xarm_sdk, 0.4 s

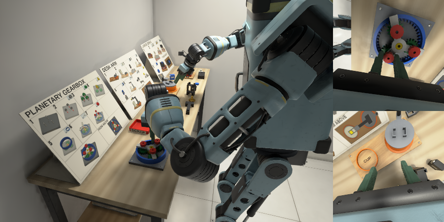R 407 -395 123, 46 -16 -87, -34 -94 -1, 60. L 376 133 60, -1 0 -100, 100 5 -1, 25. Base. Camera 160 769 576, 23 -84 -49, -96 -27 0
right.set_servo_cartesian([407.5, -395.0, 123.1, -179.5, -29.4, -19.9])
right.set_gripper_position(461)
left.set_servo_cartesian([376.3, 133.4, 59.9, -179.3, 0.0, 92.9])
left.set_gripper_position(193)
base.move(0.0, 0.0, 0.0)

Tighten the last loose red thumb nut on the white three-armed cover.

right.set_servo_cartesian([407.2, -394.9, 123.0, -179.5, -29.4, -19.9])
left.set_servo_cartesian([376.4, 133.5, 60.8, -179.3, 0.8, 47.8])
left.set_gripper_position(89)
